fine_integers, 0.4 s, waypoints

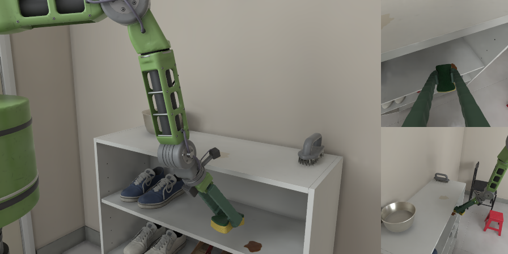R 131 -695 714, 34 -54 -77, -84 -54 -1, 41. Camera -798 -425 1224, 96 -16 -23, -16 -99 0
13095,-69515,71379,23531,-12983,8507,4118

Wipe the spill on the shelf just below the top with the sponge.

16626,-73737,65350,23154,-13271,8456,3858
